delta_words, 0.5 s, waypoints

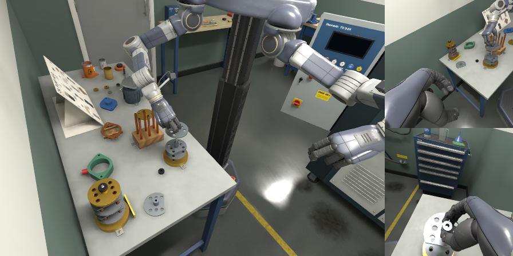R -22 588 676, 39 91 16, 39 0 -92, 14, tips 16 32 124, 24 60 125, 6 61 125, -10 43 56, -22 42 51. L 385 401 383, -9 94 33, 97 0 24, 36, tips 15 -21 124, 23 -73 126, 6 -72 126, -10 -40 66, -21 -39 60. Base. Camera 1613, 5 66 75, 100 -8 0

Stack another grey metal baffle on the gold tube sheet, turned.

R down 53 close 14t502514495i499493498m499494498r500499500l500500500 L right 0 close 1t500499500i500500500m500499500r500500500l500501500 B500500500
